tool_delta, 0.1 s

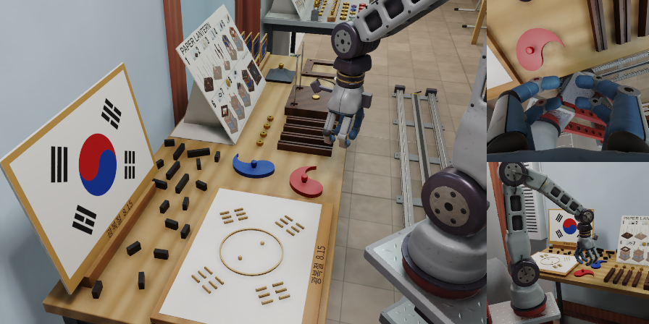R 236 564 913, 1 100 0, 53 -1 85, 20, tips 18 -18 131, 18 18 131, -18 18 131, -18 -18 131. Base. Camera 666, 0 57 82, 100 0 0

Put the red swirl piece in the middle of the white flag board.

R522459511501501471499i500500500m500500500r500500500 B500500500
